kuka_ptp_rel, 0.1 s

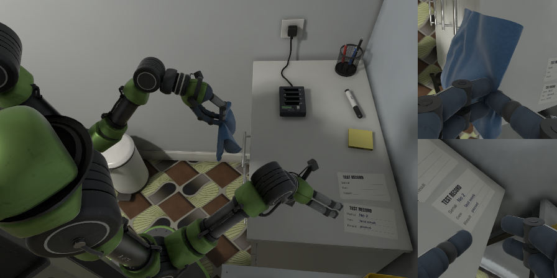R joints 15 -2 123 10 -86 68, 542 -397 688, 52 -63 -58, -27 -77 58, 27, tips 0 -23 145, 12 21 146, -12 21 147. L joints -23 1 134 24 -70 162, 481 -27 771, 32 -36 -88, 59 -65 48, 0, tips 0 8 145, 12 -5 147, -12 -5 147. Torso joints 674. Camera 147 -516 1480, 30 51 -81, 77 -62 -11

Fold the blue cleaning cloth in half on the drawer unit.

R: GRIP(26.8)
